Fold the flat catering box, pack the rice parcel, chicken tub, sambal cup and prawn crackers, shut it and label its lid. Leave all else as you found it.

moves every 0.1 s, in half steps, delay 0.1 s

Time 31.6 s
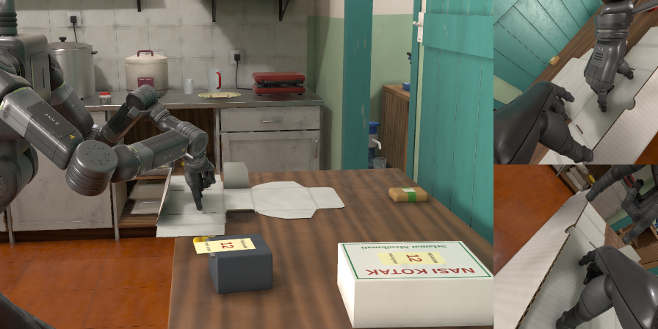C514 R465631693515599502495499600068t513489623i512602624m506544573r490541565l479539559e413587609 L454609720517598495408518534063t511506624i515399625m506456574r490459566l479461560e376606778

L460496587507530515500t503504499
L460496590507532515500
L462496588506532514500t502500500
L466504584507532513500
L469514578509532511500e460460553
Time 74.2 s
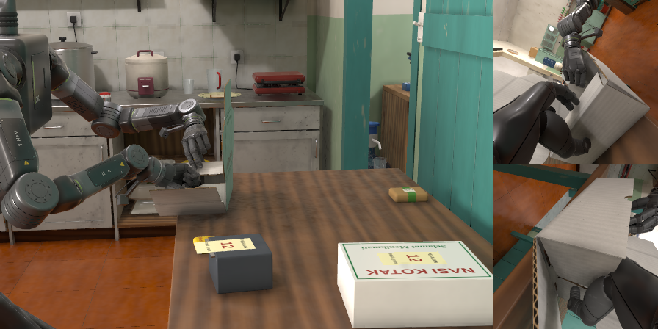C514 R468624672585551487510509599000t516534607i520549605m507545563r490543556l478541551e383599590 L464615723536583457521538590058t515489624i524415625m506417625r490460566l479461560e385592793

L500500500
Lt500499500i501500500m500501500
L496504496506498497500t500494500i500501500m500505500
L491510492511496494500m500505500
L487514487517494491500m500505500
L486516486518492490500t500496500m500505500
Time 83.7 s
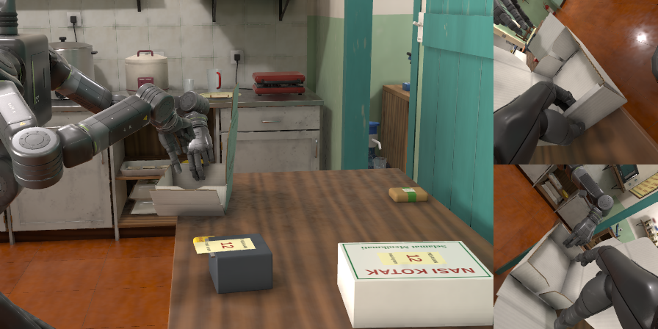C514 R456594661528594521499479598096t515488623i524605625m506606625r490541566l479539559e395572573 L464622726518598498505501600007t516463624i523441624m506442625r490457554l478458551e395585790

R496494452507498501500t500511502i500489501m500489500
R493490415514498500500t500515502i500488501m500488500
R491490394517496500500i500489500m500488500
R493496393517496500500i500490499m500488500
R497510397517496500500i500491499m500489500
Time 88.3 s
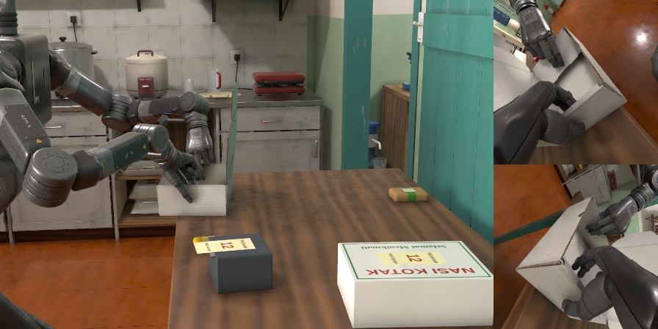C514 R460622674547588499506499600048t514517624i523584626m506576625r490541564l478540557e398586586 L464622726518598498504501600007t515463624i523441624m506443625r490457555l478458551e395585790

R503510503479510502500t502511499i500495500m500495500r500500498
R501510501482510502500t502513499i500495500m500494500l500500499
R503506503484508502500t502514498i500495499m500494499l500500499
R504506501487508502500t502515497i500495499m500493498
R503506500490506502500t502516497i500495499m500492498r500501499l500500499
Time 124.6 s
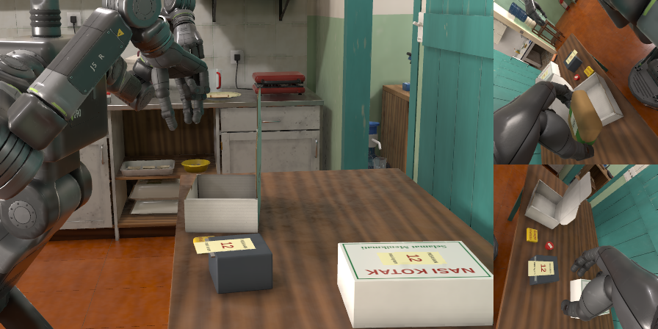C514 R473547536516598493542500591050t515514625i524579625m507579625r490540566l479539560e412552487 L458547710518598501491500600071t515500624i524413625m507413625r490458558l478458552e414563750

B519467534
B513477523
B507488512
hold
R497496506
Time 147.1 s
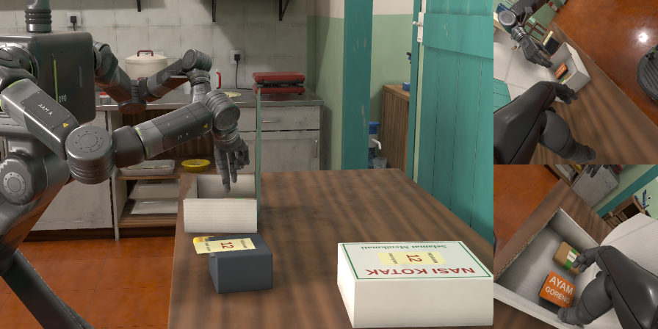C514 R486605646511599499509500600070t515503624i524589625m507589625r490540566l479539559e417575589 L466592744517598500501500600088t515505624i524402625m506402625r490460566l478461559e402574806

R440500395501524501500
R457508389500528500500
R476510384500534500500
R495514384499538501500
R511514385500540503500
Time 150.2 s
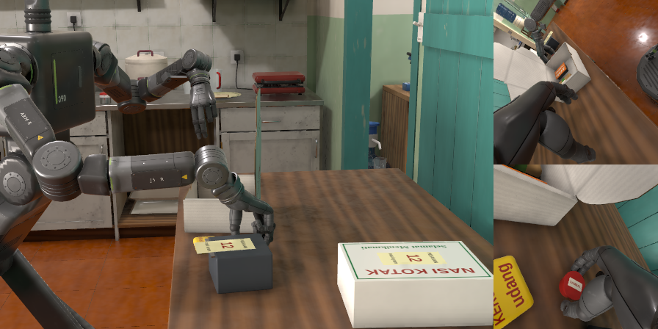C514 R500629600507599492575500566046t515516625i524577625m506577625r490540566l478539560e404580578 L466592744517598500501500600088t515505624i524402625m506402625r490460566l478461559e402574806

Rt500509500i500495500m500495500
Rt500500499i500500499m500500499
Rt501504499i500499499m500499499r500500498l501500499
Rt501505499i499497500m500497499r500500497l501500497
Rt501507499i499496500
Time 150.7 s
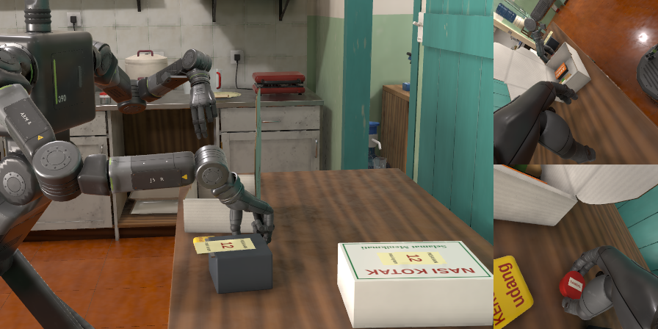C514 R500629600507599492575500566038t515519624i524573625m507572625r490540565l479539559e404580578 L466592744517598500501500600088t515505624i524402625m506402625r490460566l478461559e402574806

Rm500496499r500500497l501500497
Rt500507499i500495499m500496499r500500497l500500498
Rl500500498
Rr500500497l500500498
R496478499
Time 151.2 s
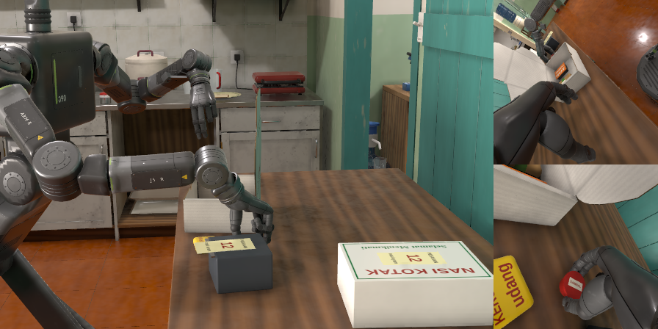C514 R500629600507599492575500566036t515520624i524572625m507571625r490540561l479539555e404580578 L466592744517598500501500600088t515505624i524402625m506402625r490460566l478461559e402574806

R496440499r500501498l500501498
R480410495500496500500
R452406487500490500500
R422418486500484500500r500501499l500501499
R402432489500478500500e434480439
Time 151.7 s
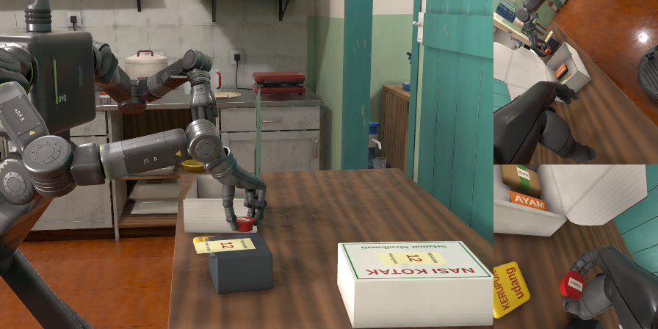C514 R494613599508599492572500569036t515520624i524571625m507571625r490541559l478540553e401577573 L466592744517598500501500600088t515505624i524402625m506402625r490460566l478461559e402574806

R400442514501474501500e438482449
R409452548501470501500t501507499r500501499
R428462583501468501500
R444472604500466503500
R455478615500468503500
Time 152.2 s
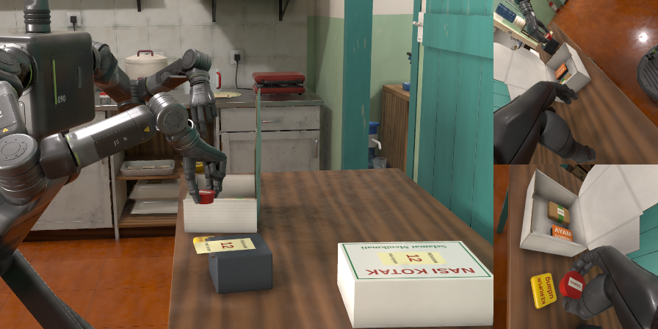C514 R473601609510599494554500584036t515520624i524571625m507571625r490542557l478541552e389573563 L466592744518598500501500600088t515505624i524402625m506402625r490460566l478461559e402575806

R461478618501468501500
R464480615501470501500
R468482616501470501500
R478488618501472501500
R493496619500472500500
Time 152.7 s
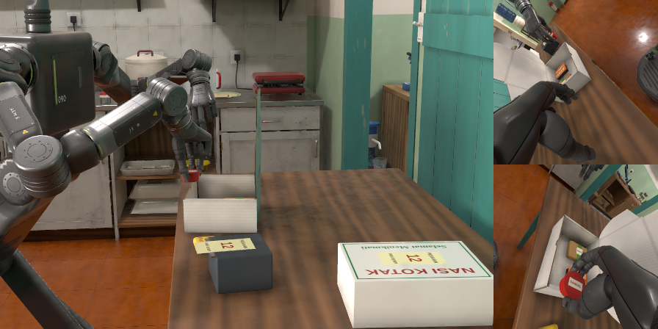C514 R464596641510599497528500596036t515520624i524571625m507571625r490542557l478541552e401576572 L466592744517598500501500600088t515505624i524402625m506402625r490460566l478461559e402575806

R515508617500474500500
R534518614501478499500
R548526608503480500500
R554528605503482500500
R544522581501486499500
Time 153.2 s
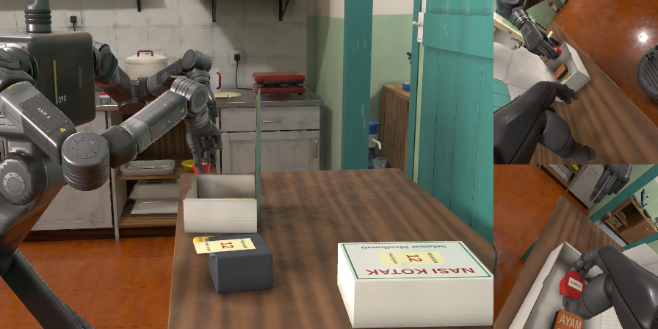C514 R471600667510600499511500599036t515520624i524571625m507571625r490542557l478541552e415578588 L466592744517598500501500600088t515505624i524402625m506402625r490460566l478461559e402575806

R522510544
R506502508
hold
hold
R496528499
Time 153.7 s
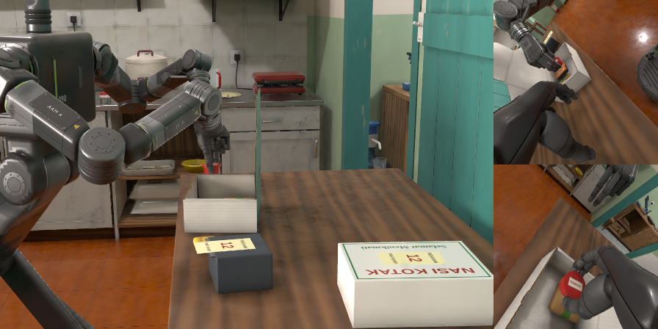C514 R475603675511599499506500600036t515520624i524571625m507571625r490542557l478541552e420578598 L466592744518598500501500600088t515505624i524402625m506402625r490460566l478461559e403574806

R494558500
R490580499
R491578497
R491574497
R493566499
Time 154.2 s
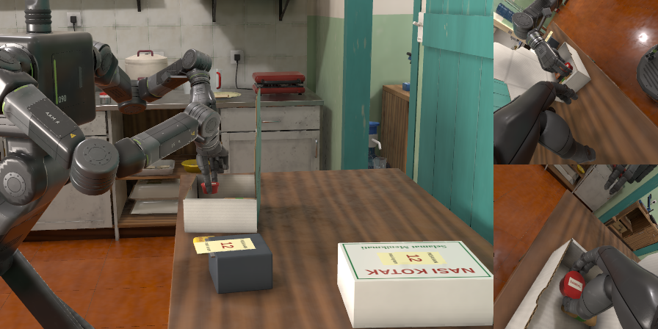C514 R474618675511599500506500600036t515520624i524571625m507571625r490542557l478541552e416583598 L466592744517598500501500600088t515505624i524402625m506402625r490460566l478461559e402575806

R496554499
R497542497
R500522497
R499508499
hold
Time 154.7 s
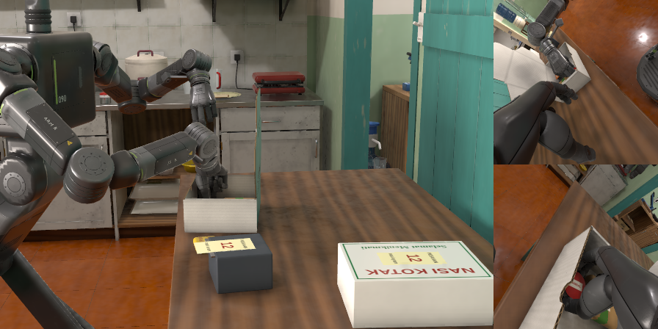C514 R473629675511599500506500600036t515520624i524571625m507571625r490542557l478541552e413588600 L466592744517598500501500600088t515505624i524402625m506402625r490460566l478461559e402575806

hold
hold
Rt500503500i500498500m500498500
Rt500499500i500499500m500499500
Ri500501500m500501500
Rt500499500i500502500m500502500
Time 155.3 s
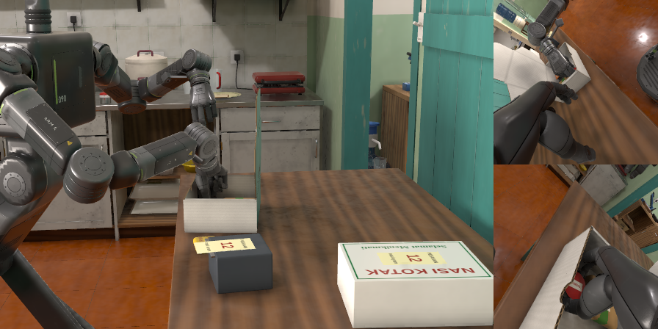C514 R473629675511599500506500600038t515519624i524572626m507572625r490542557l478541552e413589600 L466592744517598500501500600088t515505624i524402625m506402625r490460566l478461559e402575806

Rt500499500i500503500m500503500
Rt500498500i500503500m500503500
Rt500492500i500509500m500509500r500499502l500500502
Rt500487500i500514500m500514500r500499504
Rt500483500i500517500m500517500l501498504
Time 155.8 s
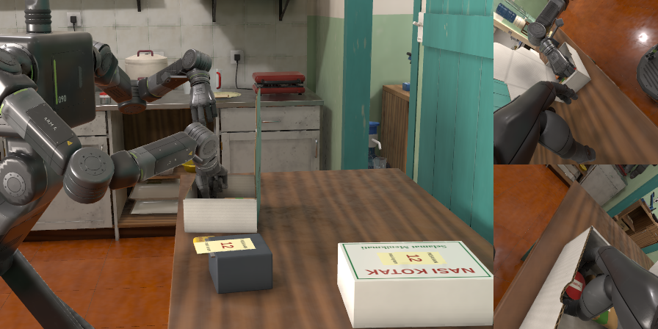C514 R473629675511599500506500600050t515514624i524579626m507579625r490541558l478541553e413589600 L466592744517598500501500600088t515505624i524402625m506402625r490460566l478461559e402575806

Rt500482500i500518500m500518500l500499503
Rm500513500r500500502l500500503
Rr500500502l500500502
R500496500m499505500
Rm499503499r500500502l500500501
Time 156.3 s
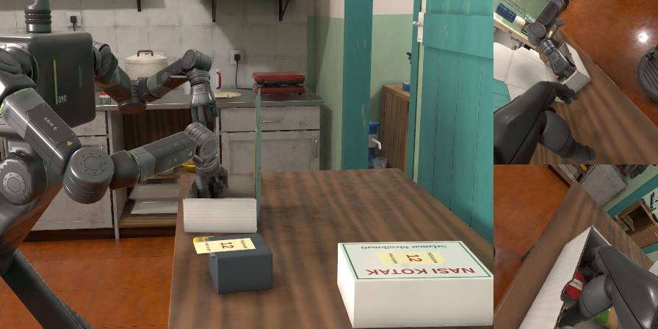C514 R473629675511599500506500600091t515493624i524600626m507599626r490541563l478540558e413589600 L466592744517598500501500600088t515505624i524402625m506402625r490460566l478461559e402575806

Rm499503499r500500502l500500501
hold
Rr500499502l501499501
R499496499l501499501
R499494499
R499492499
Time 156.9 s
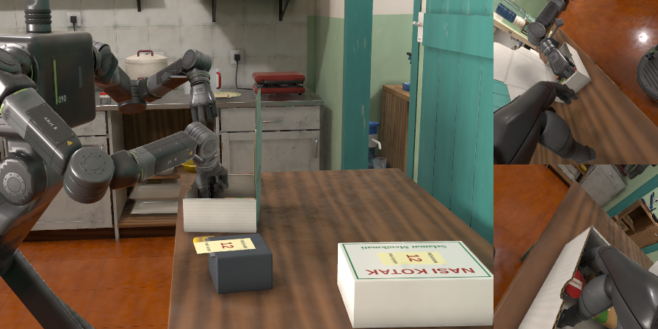C514 R473628675511599500506500600092t515493624i524600626m506601625r490540566l479539559e413588600 L466592744517598500501500600088t515505624i524402625m506402625r490460566l478461559e402575806

R501470499m501500500
R504434499
R508402497
R507392493
R507404470499498501500m500499500
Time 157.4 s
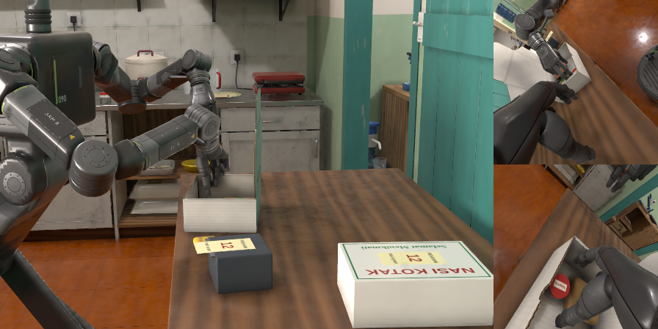C514 R475612675511599500506500600092t515493624i524600626m507601625r490540566l479539560e417582598 L466592744517598500501500600088t515505624i524402625m506402625r490460566l478461559e402575806

R503430433499494501500
R500456400500494500500
R495474384501492501500
R495482378501492501500e468478433
R497484380500490500500
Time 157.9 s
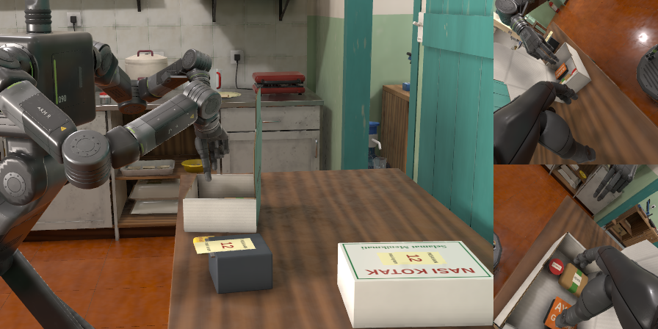C514 R475601655511599500501500600092t515493624i524600626m507601625r490540566l479539560e415577588 L466592744517598500501500600088t515505624i524402625m506402625r490460566l478461559e402575806

R497488383500490500500
R498494381500490500500
R497510383499488501500
R498526384499486501500
R500546391500484500500
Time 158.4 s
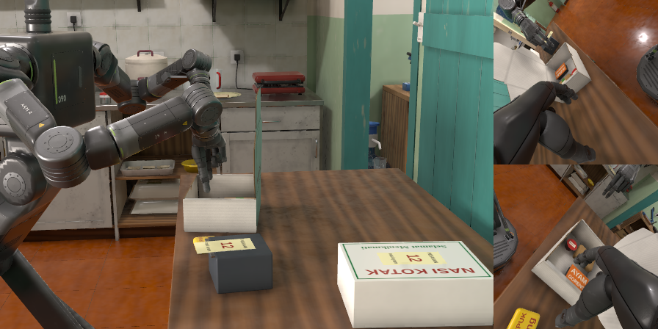C514 R474601626511599501492500600092t515493624i524600626m507601625r490540566l479539560e407572575 L466592744517598500501500600088t515505624i524402625m506402625r490460566l478461559e402575806

R503560397500482500500
R502554421500486500500
R499530458
hold
hold
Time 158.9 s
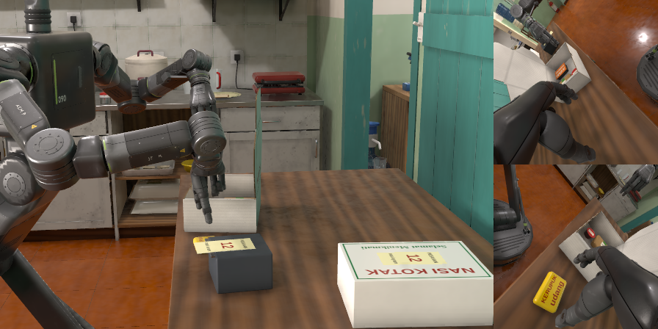C514 R475611608510599503482499598092t515493624i524600626m507600625r490540566l479539560e403573572 L466592744517598500501500600088t515505624i524402625m506402625r490460566l478461559e402575806

hold
hold
R500528500
R501556499
R499568499
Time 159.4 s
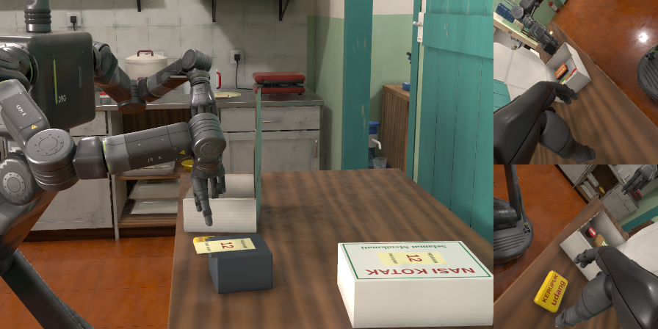C514 R475615608510599502482500598092t515493624i524600626m507600625r490540566l479539560e403573572 L466592744517598500501500600088t515505624i524402625m506402625r490460566l478461559e402575806

R500558497
R499552499
R499546499
R499530499
hold
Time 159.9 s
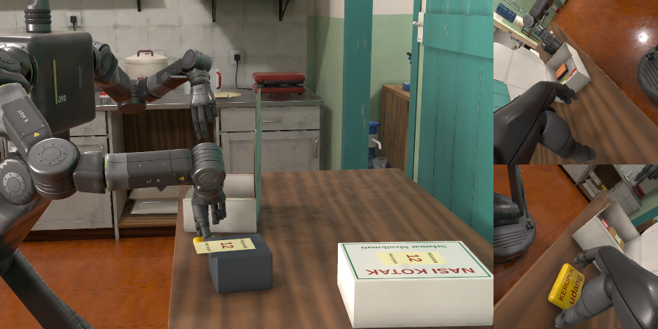C514 R475629608510599502482500598092t515493624i524600626m507600625r490540566l479539560e402578575 L466592744517598500501500600088t515505624i524402625m506402625r490460566l478461559e402575806

R499500499
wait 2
Rt500506500i500495500m500494500
Rt500511500i500490500m500488500
Rt500511500i500489500m500488500
Rt500510499i500490499m500488500
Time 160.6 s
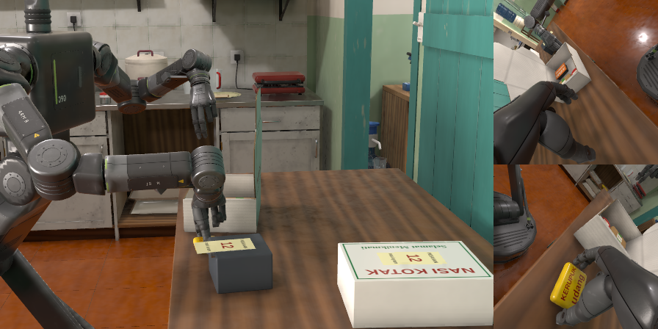C514 R475629608510599502482500598076t515501625i524592626m507592625r490540566l479539560e402579575 L466592744517598500501500600088t515505624i524402625m506402625r490460566l478461559e402575806

Rt500499500i500496500m500498500
Rt500505501i499501500r500500499l500500499
Rt500509501m500499500r500500497l500500497
hold
Ri500497500m500496500r500500497
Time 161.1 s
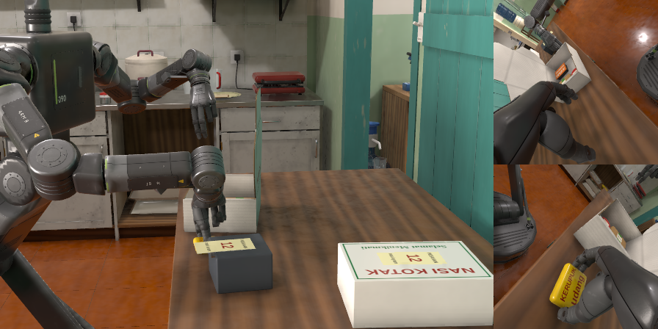C514 R475629608510599502482500598071t515503625i524590625m507590625r490540565l479539558e402579575 L466592744517598500501500600088t515505624i524402625m506402625r490460566l478461559e402575806

Ri500496500r500500497l501501498
Rl501501498
Rm500495499r500500497l501501498
Rl500500498
R500492500
R500462500r499501498l500501498
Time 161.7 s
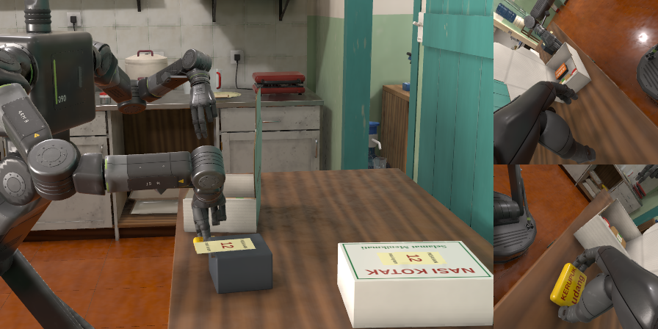C514 R475629608510599502482500598069t515505625i524589625m507589625r491540560l479540554e402579575 L466592744517598500501500600088t515505624i524402625m506402625r490460566l478461559e402575806

R499426501500502500500e501472479
R496400510500506500500
R492396523500512500500
R492404545500516500500r500502499
R491416567500520500500
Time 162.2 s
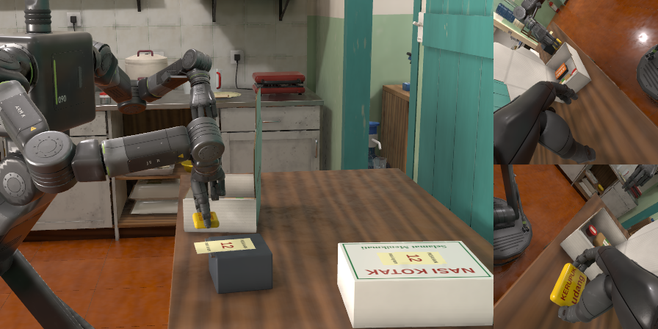C514 R474613610510599502486500599069t515505625i524589625m507589625r490541558l479541552e402574571 L466592744517598500501500600088t515505624i524402625m506402625r490460566l478461559e402575806

R493444591500518500500
R495472606500516500500
R498494615501512501500
R499506616501512501500
R500510615500512500500
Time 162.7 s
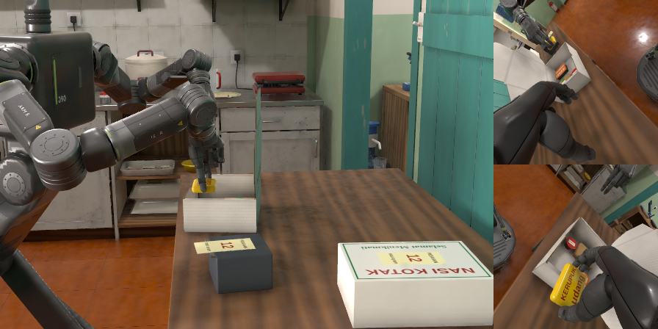C514 R473601635510599500501500600069t515505625i524589625m507589625r490542557l479541552e408575577 L466592744517598500501500600088t515505624i524402625m506402625r490460566l478461559e402575806

R500510609501510499500
R498504571501506499500
hold
R499498499
hold
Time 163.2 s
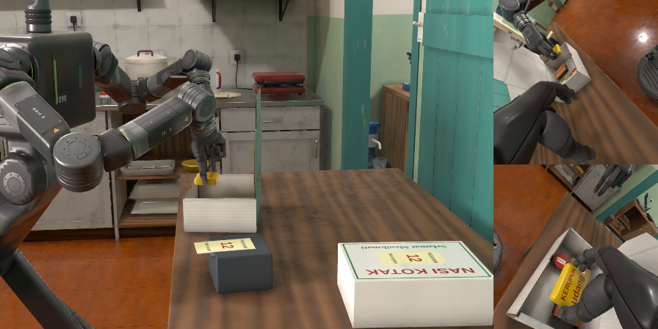C514 R473602653510599499507500600069t515505625i524589625m507589625r490542557l479541552e412578584 L466592744517598500501500600088t515505624i524402625m506402625r490460566l478461559e402575806

hold
hold
R497530500
R493560499
R490580499
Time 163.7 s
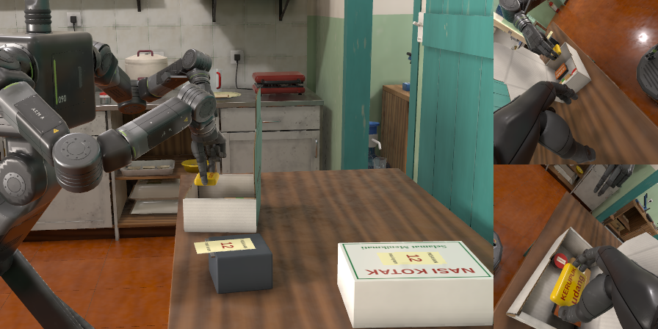C514 R473604653511599499507500600069t515505625i524589625m507589625r490542557l479541552e411578584 L466592744517598500501500600088t515505624i524402625m506402625r490460566l478461559e402575806

R491576497e477526500
R493572499
R494566497
R496554499
R499544499
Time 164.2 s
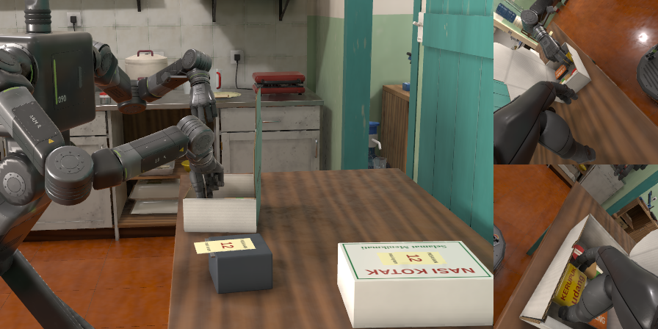C514 R471624653510599499507500600069t515505625i524589625m507589625r490542557l479541552e405586585 L466592744517598500501500600088t515505624i524402625m506402625r490460566l478461559e402575806

R499524499
hold
R499498499
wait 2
Rt499503500i501499500m500498500
Rt501500500i500501500m500500501
Rt500499500m500501500
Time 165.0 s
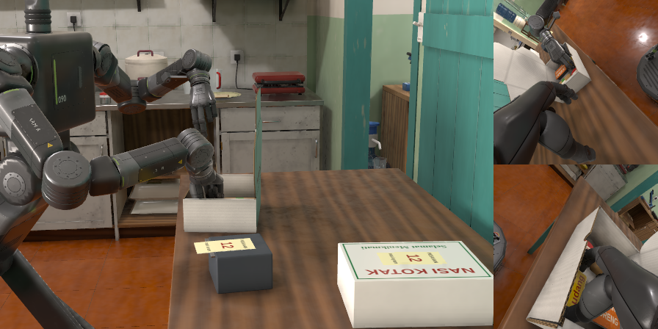C514 R471629653510599499507500600070t515504625i524589625m507589625r490542557l479541552e404587586 L466592744517598500501500600088t515505624i524402625m506402625r490460566l478461559e402575806

Rt500498500i499502500m500502500
Rt500498500i500502500m500502499
Rt500497500i500503500m500503500
Rt500495500i500506500m500506500r500498502l500499502
Rt500496500r500499504l500499504
Ri500503500l500499503
Rr500500502
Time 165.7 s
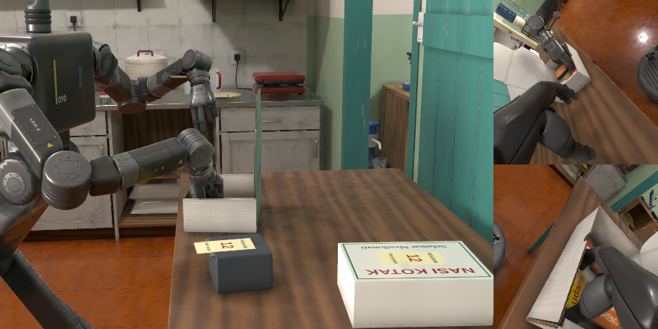C514 R471629653510599499507500600083t515498625i523596625m507596625r490541559l478540554e404587586 L466592744517598500501500600088t515505624i524402625m506402625r490460566l478461559e402575806

R499496499r500500502l500500502
hold
R501488499r500500502
R503476497r500500502l500500502
R504450499r500500502
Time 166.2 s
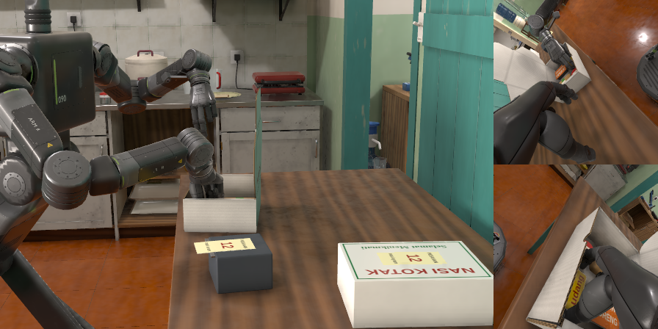C514 R471627653511599499507500600084t515497625i523597625m507597625r490541563l478540557e405587585 L466592744517598500501500600088t515505624i524402625m506402625r490460566l478461559e402575806

R504422499r500500502
R507402498
R508394497r500499501l501499501
R506416497r500499501
R503454497
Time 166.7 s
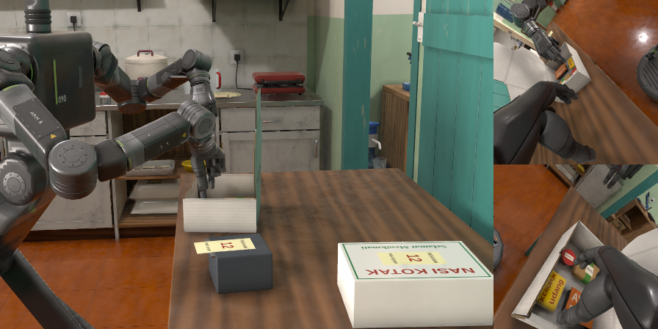C514 R473610653511599499507500600084t515497625i523597625m507597625r490541565l478540559e410580584 L466592744517598500501500600088t515505624i524402625m506402625r490460566l478461559e402575806

R499486499
hold
hold
R499466501504514496500t500505500i500494500m500494500 L525494491497502503500t500501500i500499500m500499500
R497432503510528493500t500510500i500489500m500488500 L552492484494506506500
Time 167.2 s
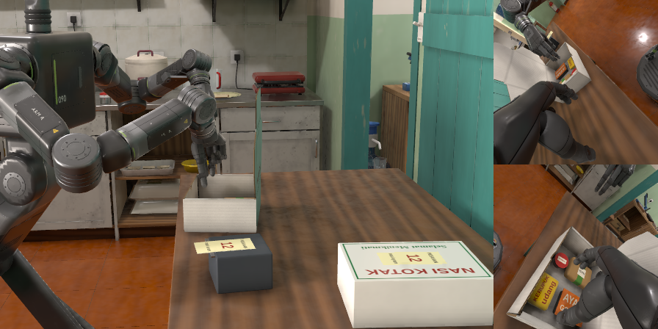C514 R473602653511599500510499600082t515498625i523596625m507596625r490540566l479539560e411578583 L467592743517599499501500600088t515505624i524402625m506402625r490460566l478461559e404574806

R496410501514536488500t500511500i500488500m500488500 L570490479493508507500
R494410503514536488500t500510500i500488500m500488500 L572492481493508507500
R494410503513536490500t500510500i500488500m500488500 L570490479493506504500
R493410504513536490500t500510500i500488500m500488500 L569490481492506506500
R493412504513536490500t500509500i500490500m500489500 L569492478492506506500
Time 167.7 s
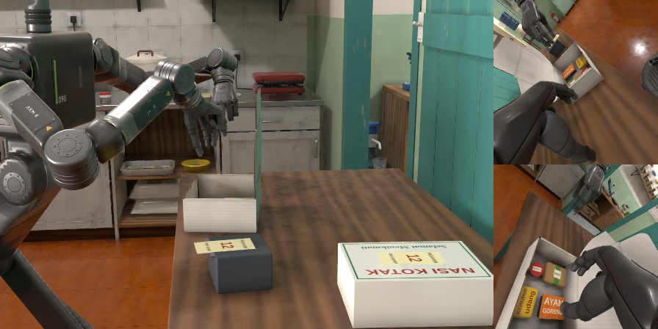C514 R473582654520598505536488593050t515513625i523578625m507578625r490540566l479539560e410575579 L483591739511599494507506600089t515506624i524401625m506401625r490460566l478461559e418567804

R493412504514536488500t500510500i500495500m500495500 L570492479493508507500
R496414504513536490500t500500499i500499500m499500500 L569490478494508506500
R501420504513536490500t500505499i500496499m500497499r500500499l500500498 L568488479494508506500
R507428504513536490500t500503500i500498500m500499500r499500500l500501500 L568488479494506506500
R513438504514536488500t500505500i500498500m500498500r500500499 L568490479494506506500
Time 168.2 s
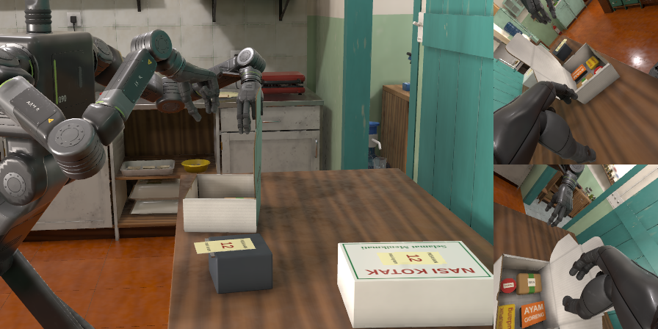C514 R473562656531595508561474575033t515522624i523569625m506570625r490540565l479539559e413569579 L500589734504599487513513598089t515506624i524401625m506401625r490460566l478461559e436571791

R521448504514536488500t500500501i500501500r500500501l500500501 L568490479493506504500
R528458502513536490500t500501500 L568492479493508504500
R535466504513536490500t500499500 L569490481493508507500
R540472502511536489500t500501499 L563490481494506506500
R544478501513536487500 L541492487497504503500
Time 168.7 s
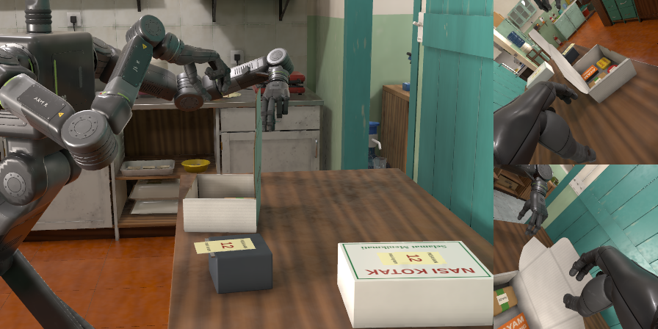C514 R480551657541591507577461550030t515524624i523569625m506569625r490540566l478539560e419566584 L517587729497598481518520596089t515506624i524401625m506401625r490460566l478461559e453567774

R545480502513536487500
R547484504513536490500
R548484505513536490500
R551488502511536489500
R552486501513536487500
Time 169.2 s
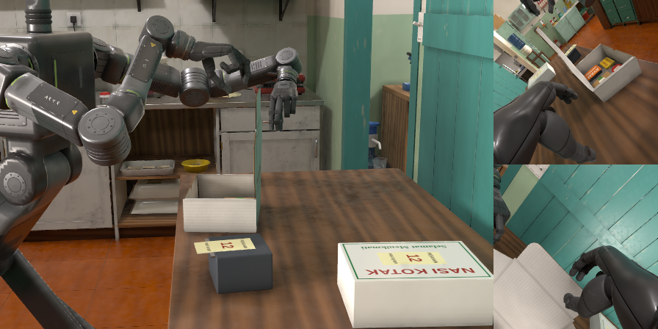C514 R495546658552586502584449517029t515525624i523569625m506569625r490540566l478539560e425566595 L521587728496598480519520596089t515506624i524401625m506401625r490460566l478461559e458562768

R552486501511536489500
R547486501511532489500
R530490501507522493500
hold
hold
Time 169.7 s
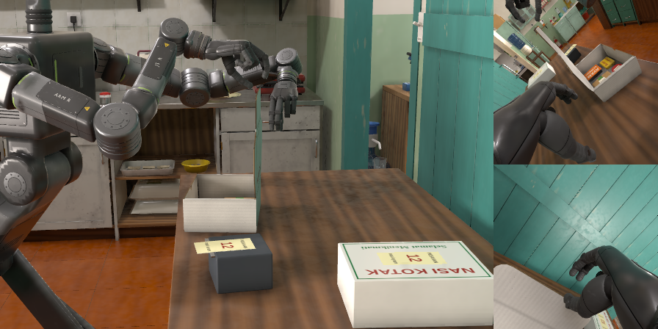C514 R505544658557582496582443494029t515525624i523569625m506569625r490540566l478539560e429565603 L521587728496598480519520596089t515506624i524401625m506401625r490460566l478461559e458562768

hold
hold
hold
L496496499
L494494497
R496498499
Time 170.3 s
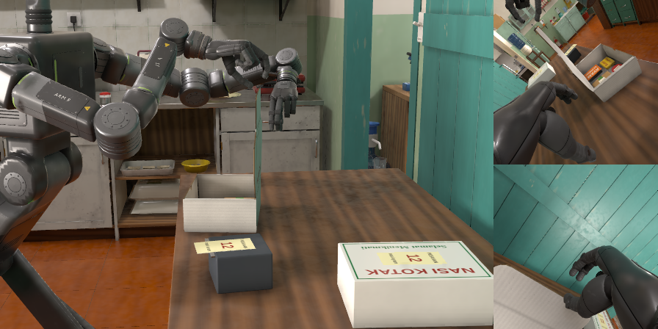C514 R505544658557582496582443494029t515525624i523569625m506569625r490540566l478539560e429565603 L521587728496598480519520596089t515506624i524401625m506401625r490460566l478461559e458563768

L496496499
R496498499
hold
R497508500 L495498479
R497528500 L493498441
